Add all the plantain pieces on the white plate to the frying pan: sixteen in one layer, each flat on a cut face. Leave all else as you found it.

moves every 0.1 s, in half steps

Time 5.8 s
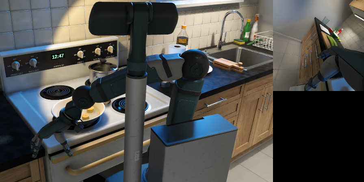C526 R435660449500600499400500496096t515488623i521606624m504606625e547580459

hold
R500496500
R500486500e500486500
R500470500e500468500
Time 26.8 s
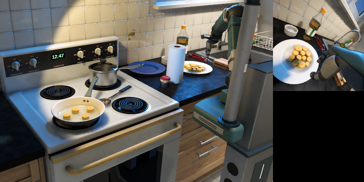C526 R628652722493600502515499599023t516520624i515573625m506544573e626565610

R518516542506526517500
R520516546508528518500i500503501
R519516547508528521500m500500501
R519518547508530521500
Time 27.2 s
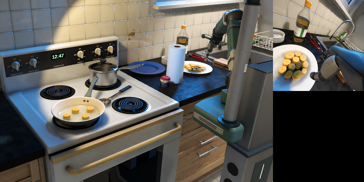C526 R632655732480598509535498594026t515519624i515576626m506544574e628571616

R520518546508528521500
R520516543508526518500
R517514538508522515500
R514512529506518514500
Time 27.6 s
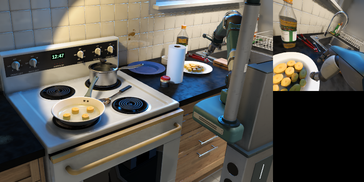C526 R635658741470594519551499586026t515519624i515576626m506544574e630578622

R509508522505514510500
R508506515504508507500
R505504510502506504500
hold
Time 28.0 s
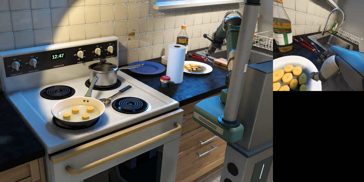C526 R636659744467592522556501583026t515519624i515576626m506544574e631581624

hold
hold
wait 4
R492504500501498499500t500499500
R480510501501496499500
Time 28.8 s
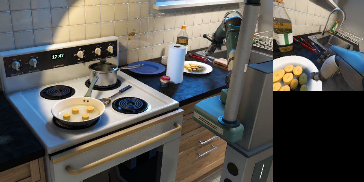C526 R635660744467592522555500583027t515518624i515576626m506544574e631582624

R467522500500494500500
R460534499500494500500
R463548498500494500500
R470558500499494499500
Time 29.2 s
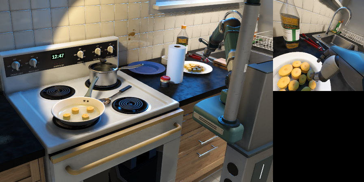C526 R627668744466592521552500586027t515518624i515576626m506544574e628584626

R482560499
R493552499
R499542499
R500534500
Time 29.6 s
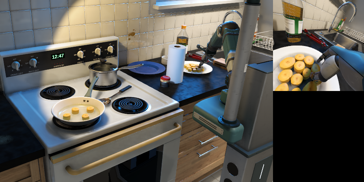C526 R626679744466592520551500586027t515518624i515576626m506544574e627589629

R500522500
R500514500
hold
R500502500
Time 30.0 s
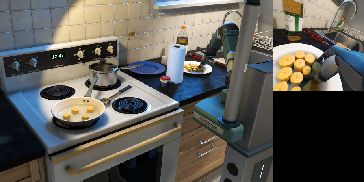C526 R626681744466592520551500586027t515518624i515576626m506544574e627591630

Rt500505500i500494500
hold
Ri500494500
Rt500504500i500494500
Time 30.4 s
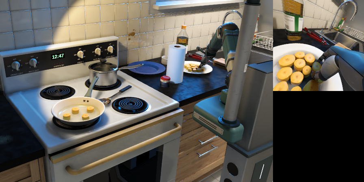C526 R626681744466592520551500586020t515522624i515571626m506544574e627591630

Rt500501500i500497499
Rt500505499i501494498m500500498
Rt500506499i501494498m500500497
Rt500507499i500494499m500500497
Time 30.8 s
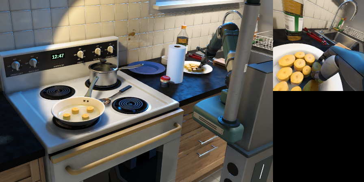C526 R626681744466592520551500586019t515522624i516569625m506544572e627591630

Ri500494499m500500497
Rm500500497
Rm500500497
R500498500
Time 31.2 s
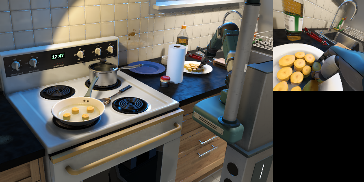C526 R626681744466592520551500586019t515522624i515569625m507544568e627591630

R500488500m500500497
R499472499
R493452496501498499500
R484436491m500501498
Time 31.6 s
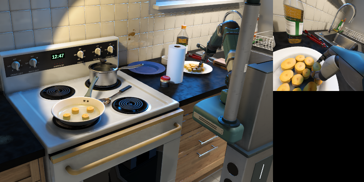C526 R625674743467592520550499587019t515522624i515569625m507544566e627587629

R473418485500496500500
R462406479500494500500
R454402476500492500500
R451402473500492500500
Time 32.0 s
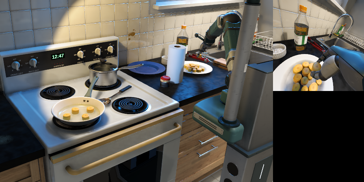C526 R617655739466592519546499589020t515522624i515569625m507545564e624576621

R445404474499492501500
R442408471497492500500
R438410470499490499500
R437412465500490500500
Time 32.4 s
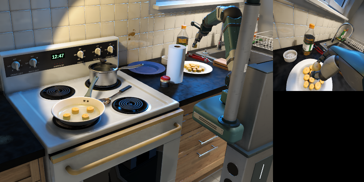C526 R605635732465592516540499592020t515522624i515569625m507545564e621567612

R432416461500488500500
R428422457500488500500
R423432453500486500500
R420442448500486500500
